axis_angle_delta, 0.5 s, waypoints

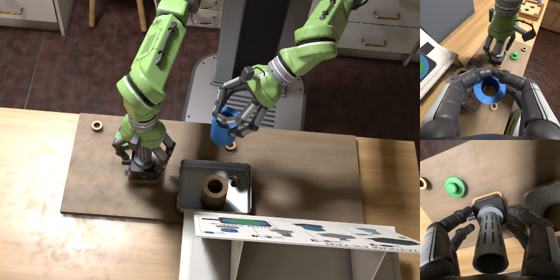R 646 -236 883, 0 0 -100, 17 99 0, 61, tips 19 -38 147, 18 38 146, -18 39 147, -18 -39 146. L 588 -76 999, 40 -63 -67, -84 -54 0, 0, tips 19 7 141, 18 -3 139, -18 -33 146, -18 33 146. Camera 1272 -71 2021, -52 -2 -85, -16 99 7

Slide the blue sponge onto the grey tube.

right position: 0.0 0.0 0.0; rotation: 0.00 0.00 1.00 64.9; gripper: 6.1; thumb: 0.1 0.0 0.0; index: 0.0 0.0 0.0; middle: 0.0 0.1 -0.1; ring: 0.0 -0.1 0.0
left position: 0.0 0.0 0.0; thumb: 0.0 -1.2 -0.7; index: 0.0 1.6 -1.0; middle: 0.0 4.3 -1.9; ring: 0.0 -4.2 -1.8
